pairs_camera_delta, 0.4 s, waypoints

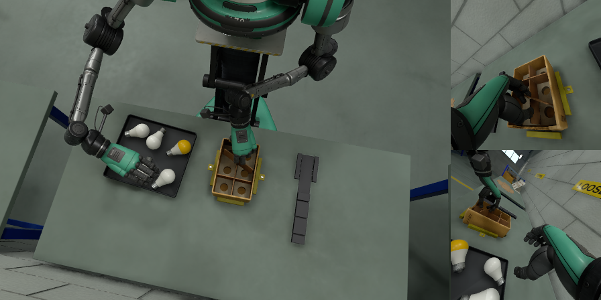R -244 57 936, 34 43 83, 83 29 -48, 64, tips 15 7 125, 21 86 126, 4 87 125, -12 87 122, -28 89 109. L 42 11 1039, 2 32 95, -16 -93 32, 19, tips 15 -29 124, 25 -68 126, 6 -58 122, -10 -40 66, -22 -39 60. Base. Camera 1941, -1 -29 -96

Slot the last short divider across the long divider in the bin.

R: position x=-1 y=+3 z=+0 rotation rx=+0.1 ry=+0.0 rz=+0.0 grip=+1 thumb thumb_x=+0 thumb_y=-1 thumb_z=+0 index index_x=+0 index_y=+0 index_z=+0 middle middle_x=+0 middle_y=+0 middle_z=+0 ring ring_x=+0 ring_y=+0 ring_z=+0 little little_x=+0 little_y=+1 little_z=+0 | L: position x=-1 y=+6 z=+17 rotation rx=+1.7 ry=+0.0 rz=+0.4 grip=+10 thumb thumb_x=+0 thumb_y=+0 thumb_z=+0 index index_x=-1 index_y=+6 index_z=-1 middle middle_x=+3 middle_y=-27 middle_z=+8 ring ring_x=+0 ring_y=+0 ring_z=+0 little little_x=+0 little_y=+0 little_z=+0 | base forward=+0 left=+0 turn_left=+0.0
